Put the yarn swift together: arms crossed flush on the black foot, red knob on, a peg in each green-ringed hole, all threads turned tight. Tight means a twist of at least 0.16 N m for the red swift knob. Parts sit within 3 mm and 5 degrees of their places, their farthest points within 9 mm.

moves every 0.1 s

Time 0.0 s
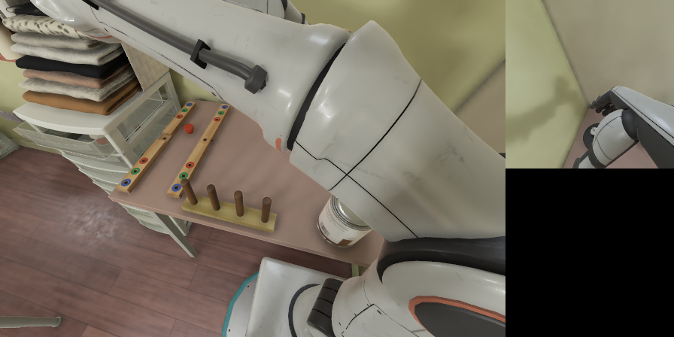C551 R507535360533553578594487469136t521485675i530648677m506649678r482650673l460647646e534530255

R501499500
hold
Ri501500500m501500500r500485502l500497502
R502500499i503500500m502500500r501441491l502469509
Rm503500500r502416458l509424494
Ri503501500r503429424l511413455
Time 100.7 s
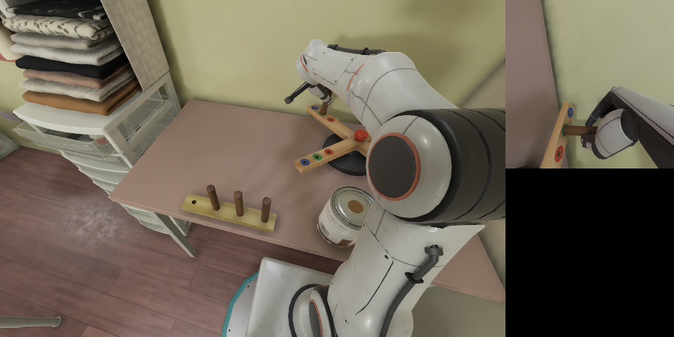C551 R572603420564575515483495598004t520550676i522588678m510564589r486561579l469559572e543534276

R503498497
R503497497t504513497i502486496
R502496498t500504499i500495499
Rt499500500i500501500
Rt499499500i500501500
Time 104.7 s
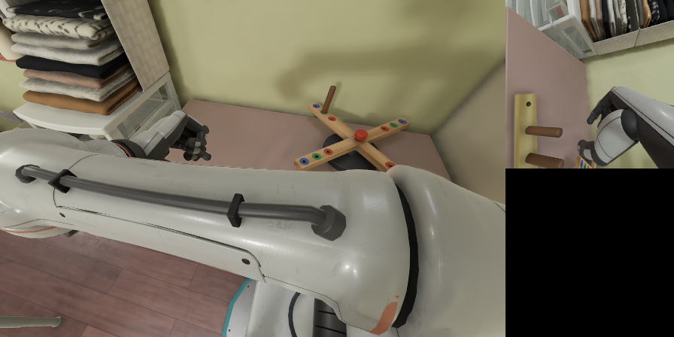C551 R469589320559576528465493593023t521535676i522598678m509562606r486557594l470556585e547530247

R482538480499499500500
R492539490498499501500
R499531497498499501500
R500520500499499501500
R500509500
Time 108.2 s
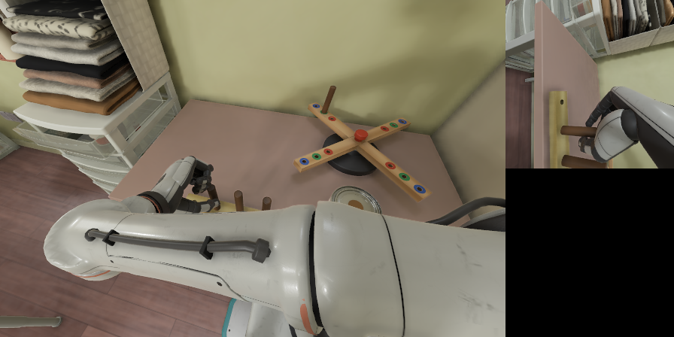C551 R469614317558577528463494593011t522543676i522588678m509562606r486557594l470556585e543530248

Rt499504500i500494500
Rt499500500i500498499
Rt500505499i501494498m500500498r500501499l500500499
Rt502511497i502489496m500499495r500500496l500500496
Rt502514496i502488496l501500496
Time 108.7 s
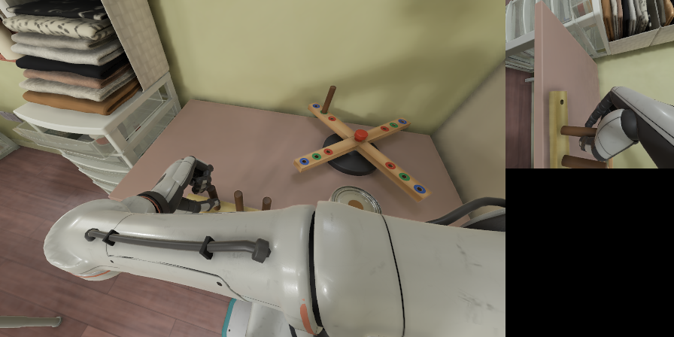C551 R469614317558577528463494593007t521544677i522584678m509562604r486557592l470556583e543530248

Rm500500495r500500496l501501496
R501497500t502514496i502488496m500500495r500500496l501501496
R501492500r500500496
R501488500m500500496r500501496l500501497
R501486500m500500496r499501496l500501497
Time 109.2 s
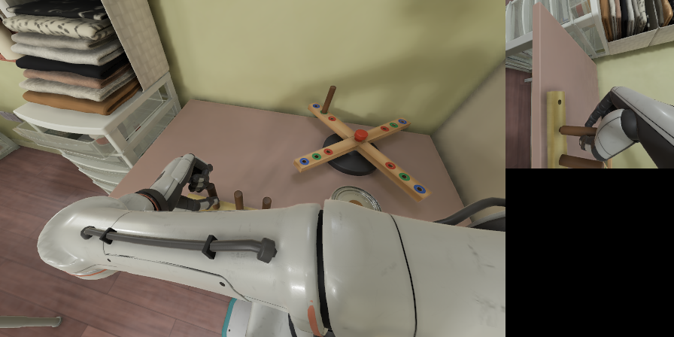C551 R469611317558577528463494593006t522545676i523584678m509562597r487557586l470557577e544530247

R501485500
R502483500m500500496r499501496l500501497
R501484500m500500496l500501497
R501486500
R501490500m500501497r500502499l500501499
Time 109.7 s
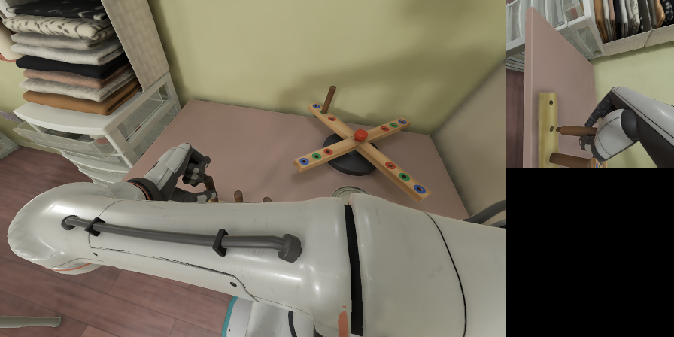C551 R469603317558577528463494593006t522545676i523584678m510562591r486558581l469559573e547530247

hold
hold
Rm500501500r500502499
hold
R501496500500501500500
R502489501500502500500
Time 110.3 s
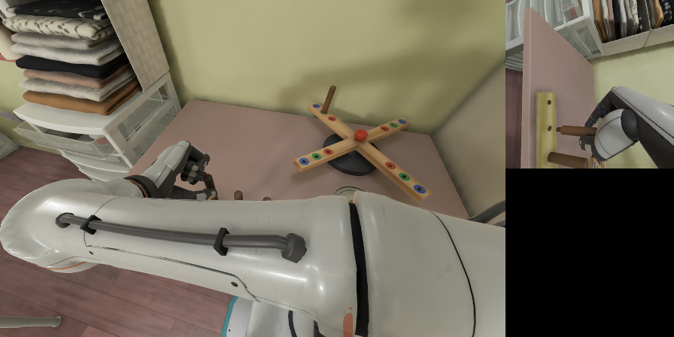C551 R469602317558577528463494593007t522545676i523584678m510564589r486561580l469560573e547530247

R505479503500503500500
R510470505500505500500
R520468510500508500500
R533474517500510500500
R543482522500510499500
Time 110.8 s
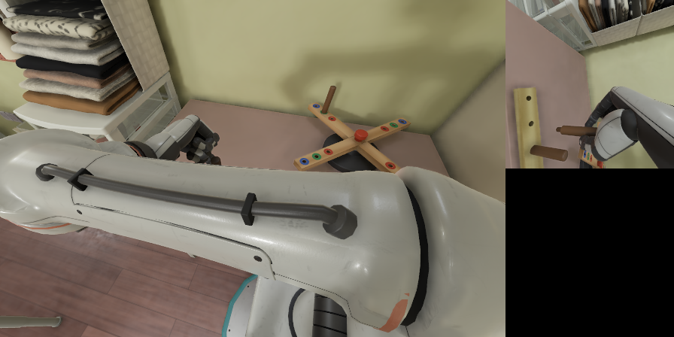C551 R478588321560577520475494597007t522545676i523584678m510564589r486561580l469560573e550530246

R547491523500510499500
R549498524501509499500
R548500524501509499500
R548500524501509499500
R548500524501508499500
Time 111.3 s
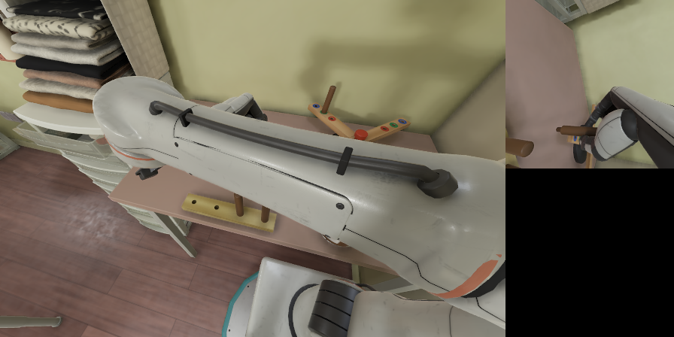C551 R503586333563577509493495600007t522545676i523584678m510564589r486561580l469560573e557531239

R549500524501508499500
R549500524501509499500
R548500523501509499500
R549501524501508499500
R549503524501508499500
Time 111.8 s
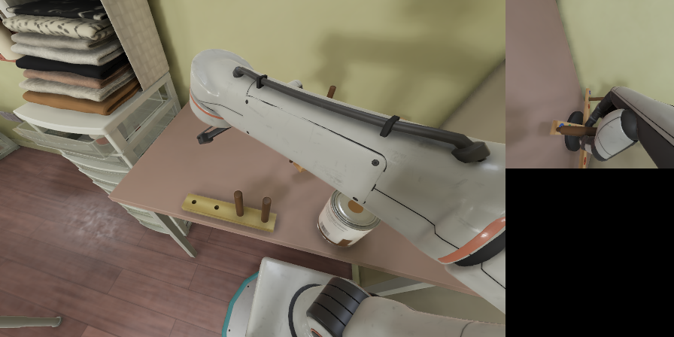C551 R530586346564577497509496599007t522545676i523584678m510564589r486561580l469560573e555532233

R547505523502509499500
R545507522502509499500
R540508520501507499500
R529509515501505498500
R516511507
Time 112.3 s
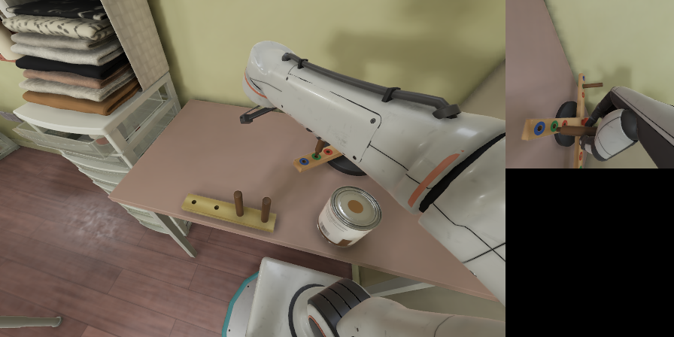C551 R551590356563577488524495597007t522545676i523584678m510564589r486561580l469560573e548530236

R506510502501501499500t503514496
R502505500
hold
hold
hold
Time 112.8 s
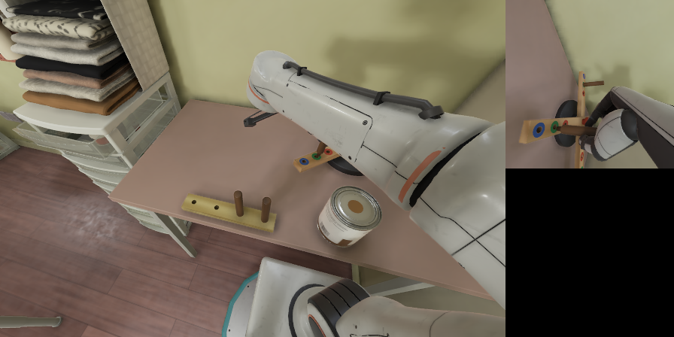C551 R553593357563576488525495597007t523546676i523584678m510564589r486561580l469560573e548530237

hold
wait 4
R499503502499500499500
R497506504
R497507503499500499500
R499505501
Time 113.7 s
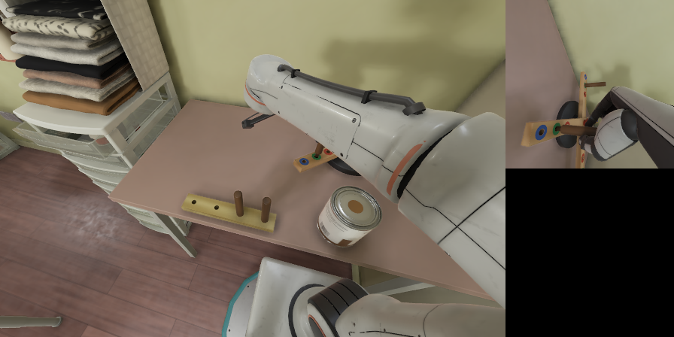C551 R552595358564575487525495597007t523546676i523584678m510564589r486561580l469560573e547530239

R501505499
R501505499
R501505499
R501504500
R501503500
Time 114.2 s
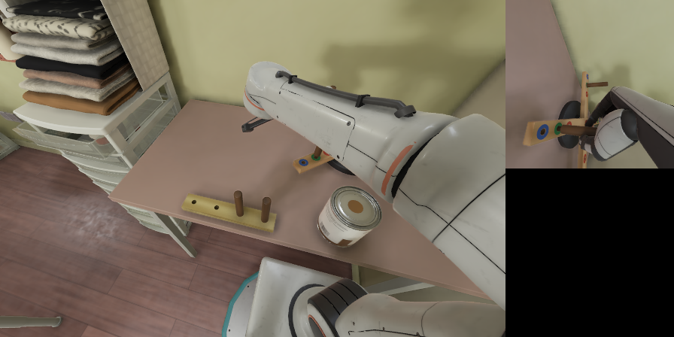C551 R552597358565575487525495597007t522546676i523584678m510564589r486561580l469560573e547530240

hold
hold
hold
R500503499t502518495i502483495
R500505498t503519494i503482494
R500507498i503482494
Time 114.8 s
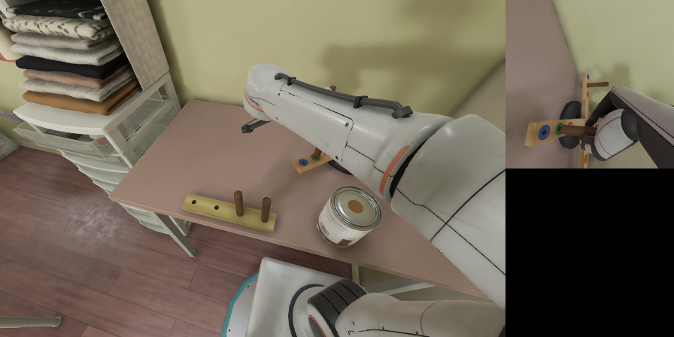C551 R552598358565575487525495597007t522546676i522584678m510564589r486561580l469560573e547530240

R500508498t503519494
R500508498
R500508499
R500508499
R501508499
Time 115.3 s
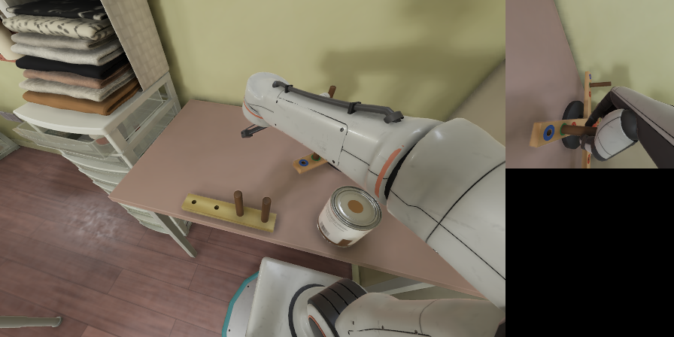C551 R551602358565575487525495597006t522547676i522584678m510564589r486561580l469560573e547530240

R501508498
R501509498
hold
hold
hold
R502501500
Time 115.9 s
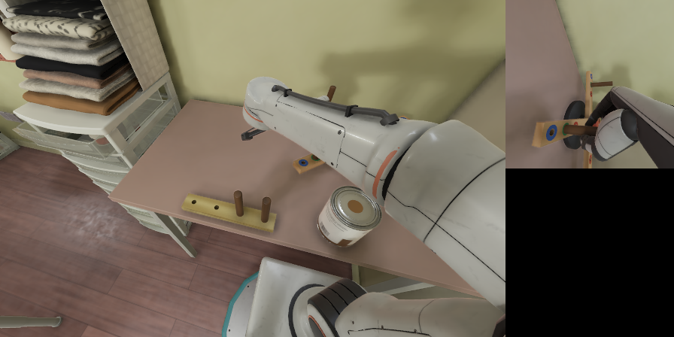C551 R551603358565575487525495597006t521547676i522584678m510564589r486561580l469560573e547530240

R502499500
R503498501
R503496501t504514496i502486495
Rt501505499i501495499
R501497500t499500500i500501500
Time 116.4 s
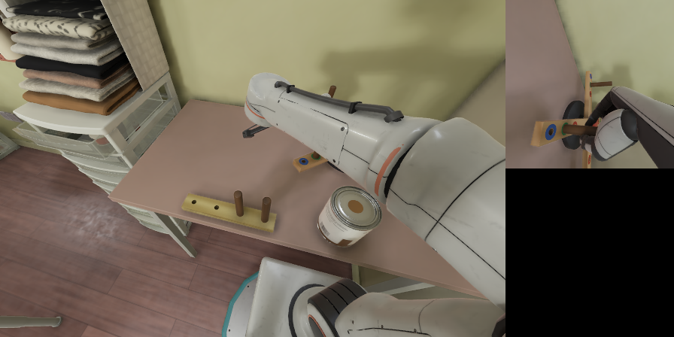C551 R552602358564575487525496597006t522547676i523585678m510564589r486561580l469560573e547530240

Rt500499500i500501500
Rt500498500i500501500
Rt500497500i499502500
Rt500494500i499507500m500499502r500499502l500499502
Rt500490500i499512499m500501505r500500505l500500504
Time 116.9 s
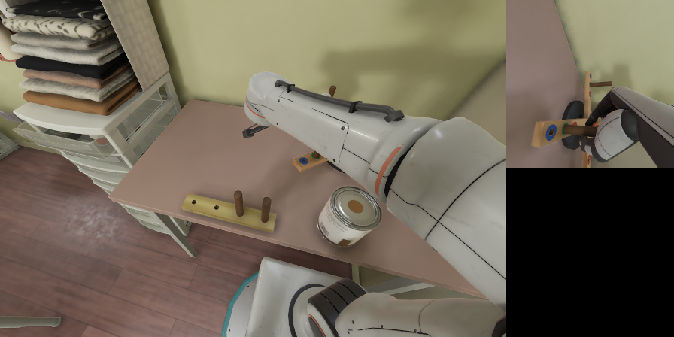C551 R552602358564575487525496597012t521542676i522589678m510564590r486561580l469559573e547530240

Rt500493500i499509499m499500507r500498505l500498505
R501500499m500496508r500495506l501497508
R501500498i500501500m499498509r500496506
Rr500498505l501500504
Rm500502505r500500503l501500502
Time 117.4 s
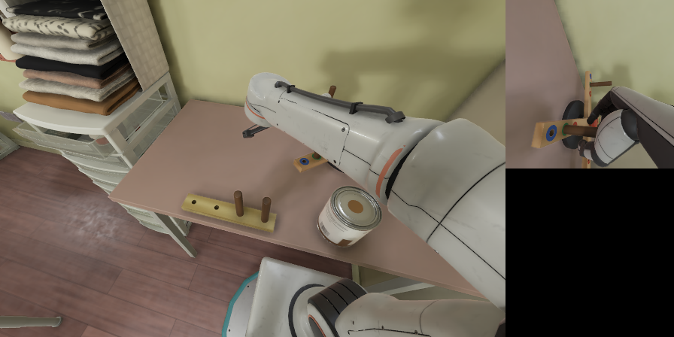C551 R552602358565575487525495597023t521535676i522598678m509561602r486556589l469556582e547530240

Rt501500501m500500503r500500503l501500502
Rm500500503
Rr500501502
Rr500501502l500499501
R498496500
R493491501
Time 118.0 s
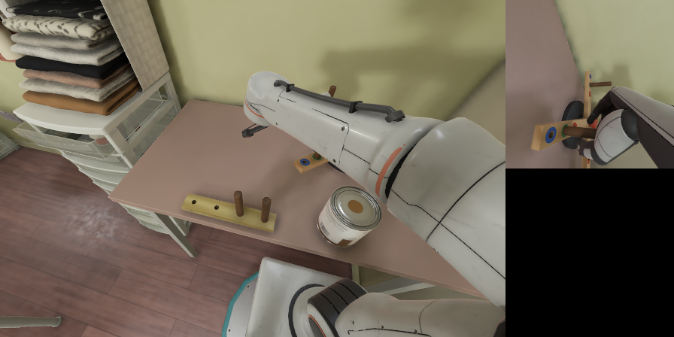C551 R551601358564575487525495597023t522535677i522599678m509562605r486557594l469555585e547530240

R486483501
R478475500
R472471493
R466469482
R463472473
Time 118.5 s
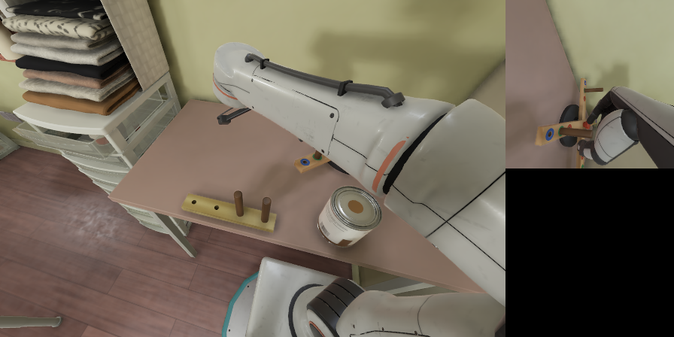C551 R539588355565575487525495597023t522535677i522599678m509562605r486557594l469555585e547530241

R461478469
R459486468
R456492468499501501500
R456496467499501501500
R457499467
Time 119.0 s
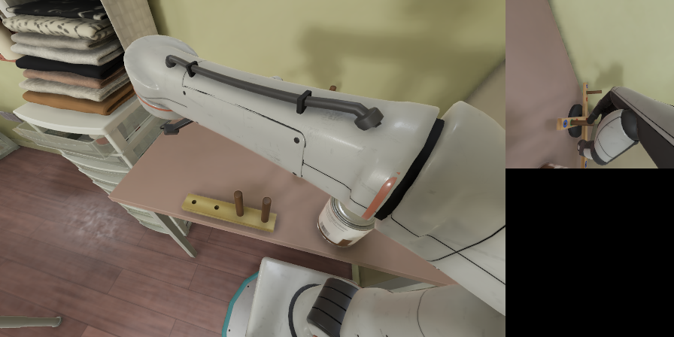C551 R515581338564576489524493597023t522535677i522599678m509562605r486557594l469555585e548530244

R457500467
R456500467
R456504467499501501500
R458509468
R464519471
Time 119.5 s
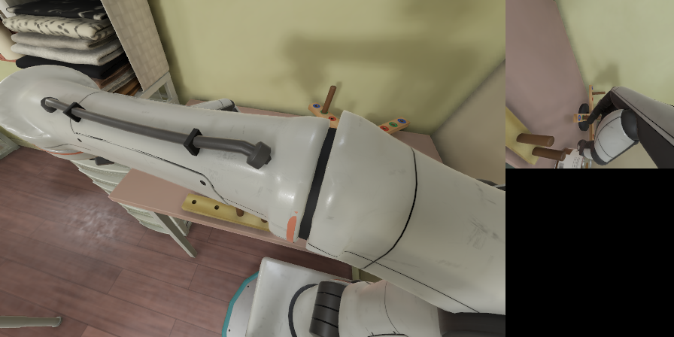C551 R489584319564576489524493597023t522535677i522599678m509562605r486557594l469555585e539530250

R472534478
R482543486
R492545493499500501500
R499538498
R501527499
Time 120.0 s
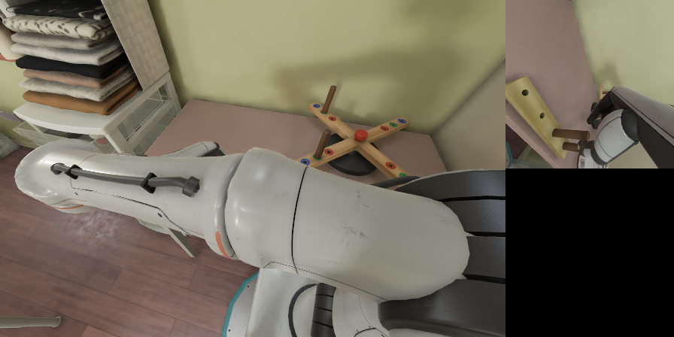C551 R482604314564576488524494597023t522535677i522599678m509562605r486557594l469555585e531531252

R501514500
hold
hold
hold
hold
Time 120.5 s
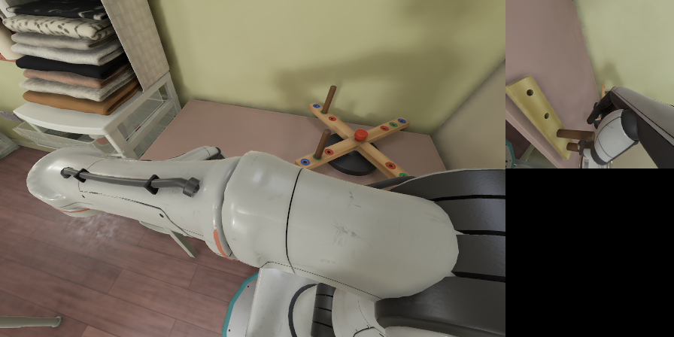C551 R482607314563576488525494597023t522535677i522599678m509562605r486557594l469555585e531531252

R505505499
R509509499
R512512498
R512512498
R510511498
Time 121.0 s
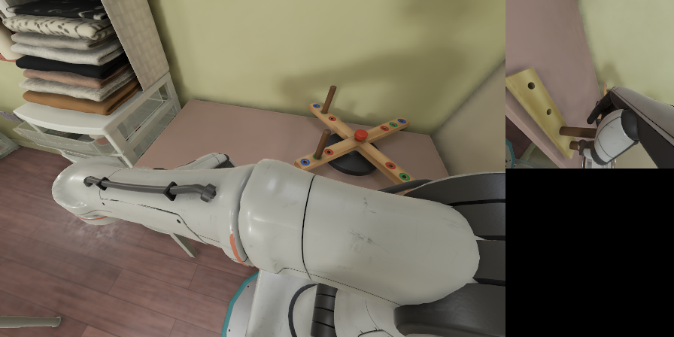C551 R486612313563577488525495597023t522535677i522599678m509562605r486557594l469555585e533530252

R508508498
R505504499
hold
hold
hold
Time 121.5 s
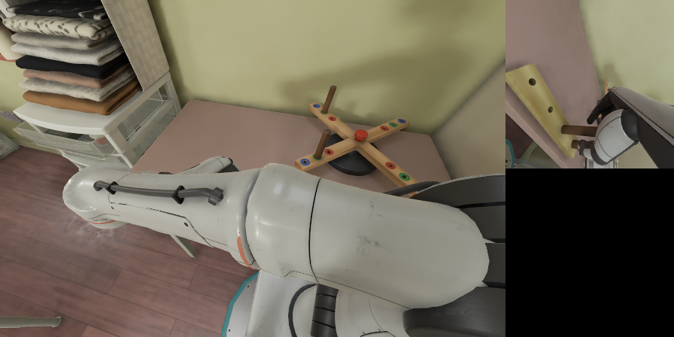C551 R488614312563577488525495597023t522535677i522599678m509562605r486557594l469555585e534530251

hold
Rt500504500
Rt500506500i500497501
hold
Rt500505500i500496500
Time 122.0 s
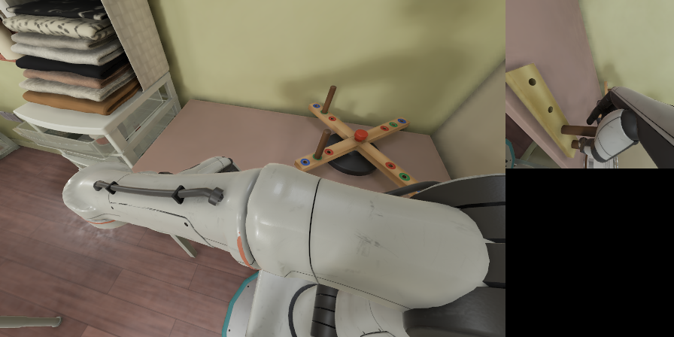C551 R488614313563577488525495597017t522541677i522596679m509562605r486557594l469555585e534530251

Rt500505500i500493500
hold
Rt500505500i500494500
Rt499505500i500493500
Rt499505500i500493500
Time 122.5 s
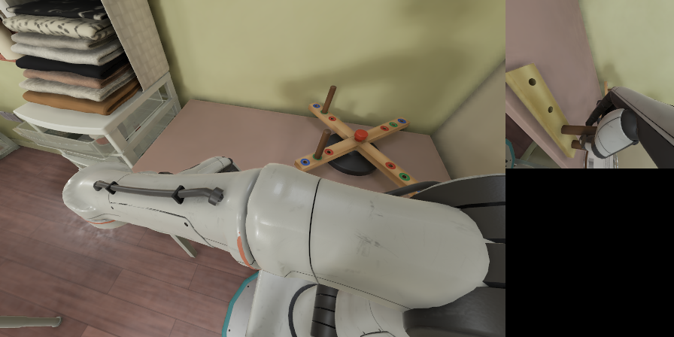C551 R488614313563577488525495597007t521547677i522588679m509562605r486557594l469555585e534530251

Rt500501499i500497499
Rt501507497i501493497m500500498r500500498l501501498
Rt502512496i502489496m500499495r500500496l501501496
Rt502516496i502487496r500500496
R501495500m500500495r500500496l501501496
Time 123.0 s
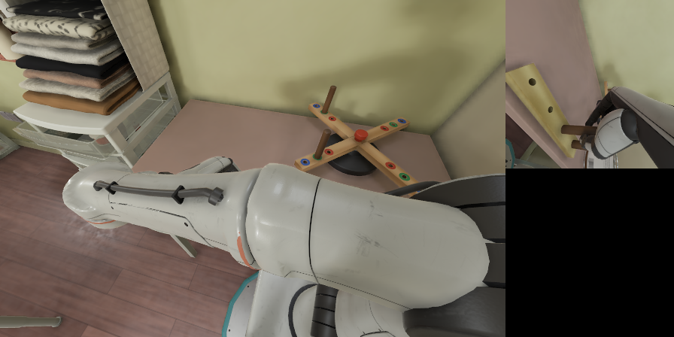C551 R488614312563577488525495597004t522548677i522587678m509561601r486557590l470556581e534530251

R501490500t501514496m500500495r500500496l501501496
R501487500r500500496
R501486500m500500496r500501496l500501497
R501484500m500500496r499501496l500501497
R501483500
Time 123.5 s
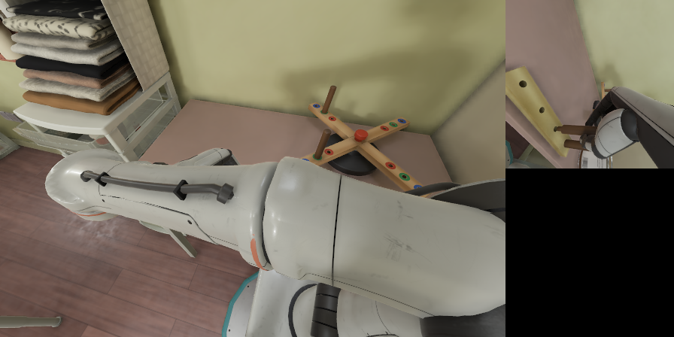C551 R488607313563577489524494597005t521548677i522587678m509562595r486558584l470558576e536530250

R502486500m500500496r499501496l500501497
R501488500
Rm500501497r500502498l500501497
R501498500
Rm500502498r500502499
hold
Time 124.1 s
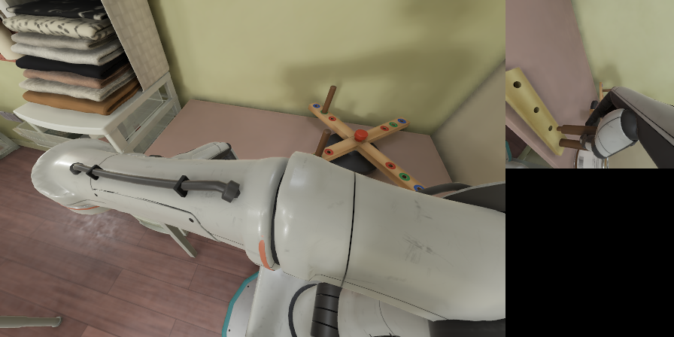C551 R488603313563577488525494597006t521548677i522587678m509564590r486560580l469559572e537530250

R501498500
R501491500500501500500
R501482500500502500500
R501470500500502500500
R503459501500503500500
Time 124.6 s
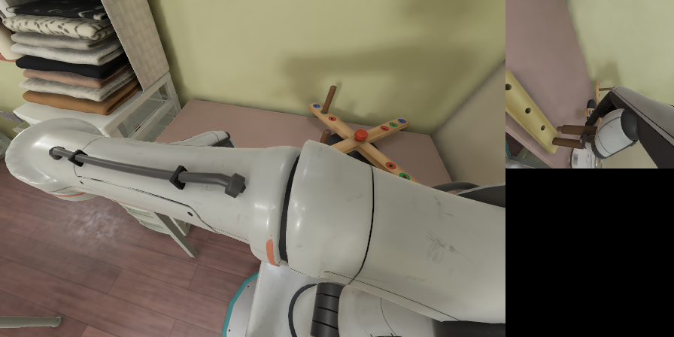C551 R488593313563577487527494596006t521548677i522587678m509564589r486560580l469559572e538530250

R508451502500504500500
R515450504499505500500
R529459506499506499500
R544471509500507499500
R553486511500508499500
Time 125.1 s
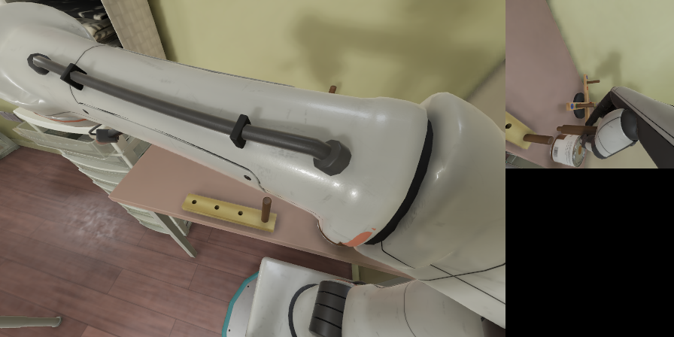C551 R503571315560578480538494592006t521548677i522587678m509564589r486560580l469559572e545530247

R556495512499507498500
R557499512499507498500
R557500511501507498500
R558500511501506499500
R558500511501506499500
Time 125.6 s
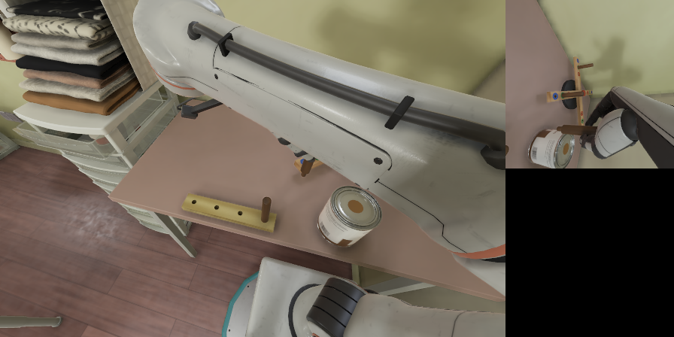C551 R533571321557577471550496587006t521548677i522587678m509564589r486560580l469559572e555531236

R557500511501506499500
R557500511501506498500
R556500511501506498500t503514496r499501499
R557500511501506498500
R557500511501505499500
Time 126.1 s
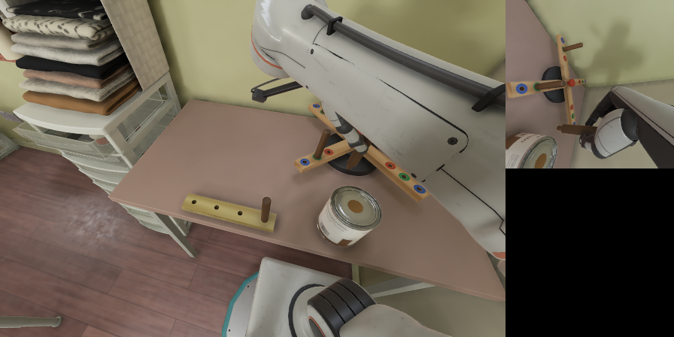C551 R563571326553576463561496579006t522548677i522587678m509564589r485561579l469559572e553533227

R557500511501505499500
R557503511502506498500
R556507512502506498500
R556512511501506498500
R553518511501506498500
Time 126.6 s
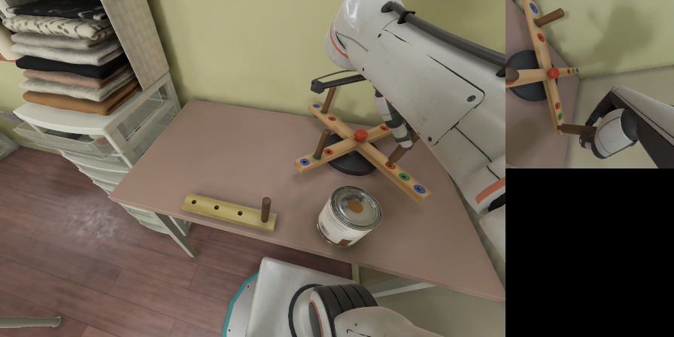C551 R593575331548576457570496571006t523548677i522587678m509564589r485561579l469559572e544532228

R551525510501505498500
R548529509501505498500
R543529508502505498500
R535527507502504499500
R523523504501502499500
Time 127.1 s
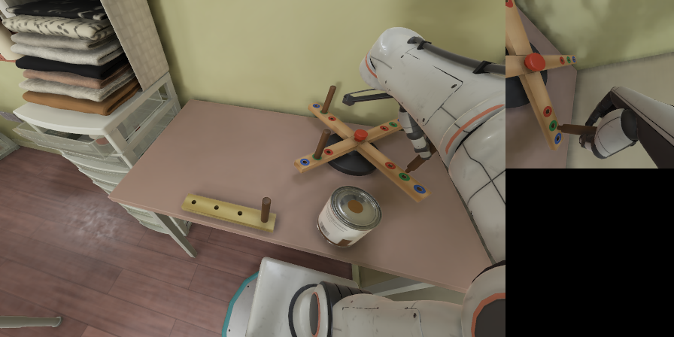C551 R615589335543577452577496563006t523548677i522587678m509564589r485561579l469559572e542530240

R511518502
R503509500t501514496
hold
hold
hold
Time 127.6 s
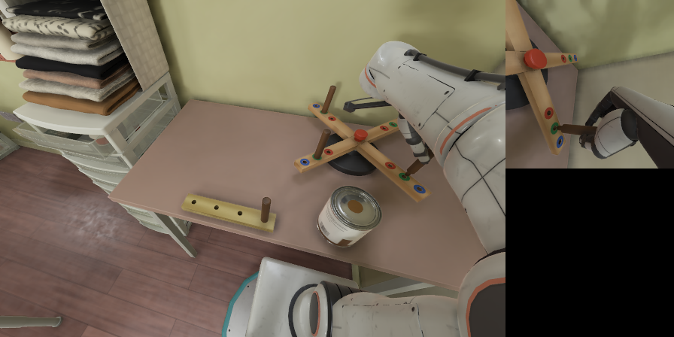C551 R617593336544576453577494564006t522548677i522587678m509564589r485561579l469559572e542530241

R500500500
hold
R499500500
hold
R500500500
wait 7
R501502498500500501500
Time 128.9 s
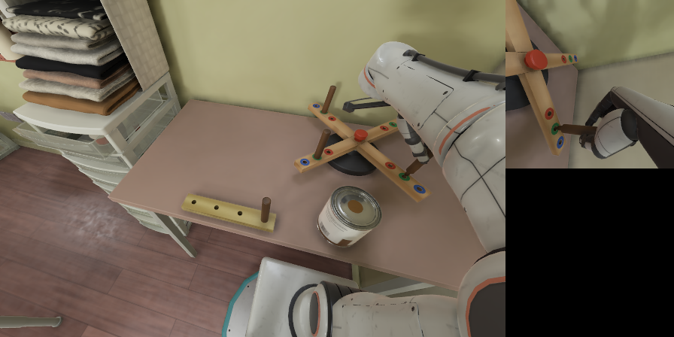C551 R616593336544576453577494564006t522548677i522587678m509564589r485561579l469559572e542530242

R502505498500500502500
R501506498500500502500
R500506499
R500505500
R500505500
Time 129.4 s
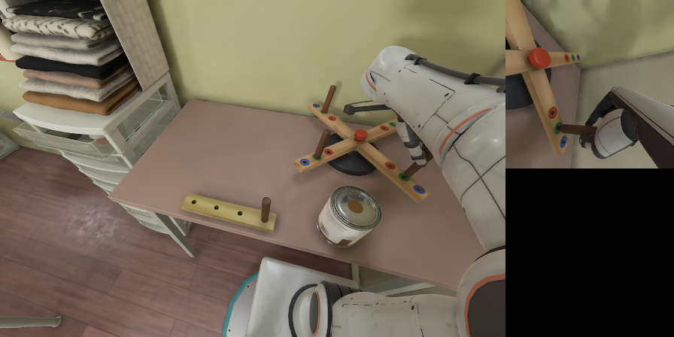C551 R617596336543577453577496564006t522548677i522587678m509564589r485561579l469559572e542530242

R500505499
R500504499
R500503499
hold
hold
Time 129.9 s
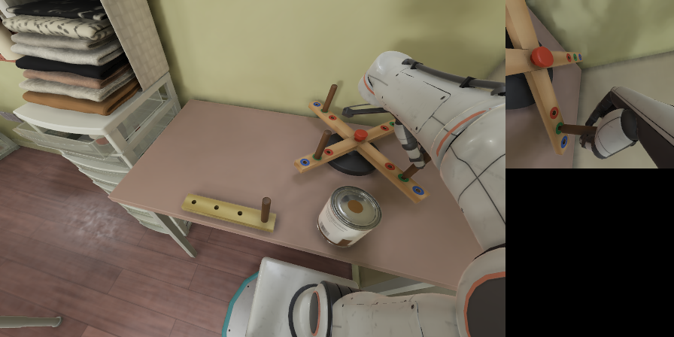C551 R617598336543577453577496564006t522548677i522587678m509564589r485561579l469559572e542530242

hold
R501503499t502518494i503483494
R501505498t502520494i503481494
R501507498
R500507498
R500508498
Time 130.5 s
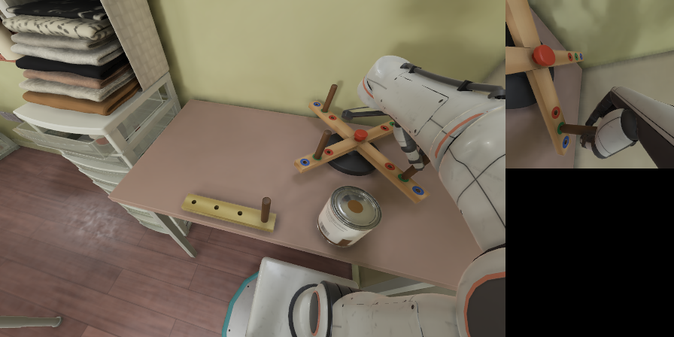C551 R617600335543577453577496564005t521549676i522587678m509564589r485561579l469559572e542530242

R500508498
R500508499
R500508499
R500508499
R500508499
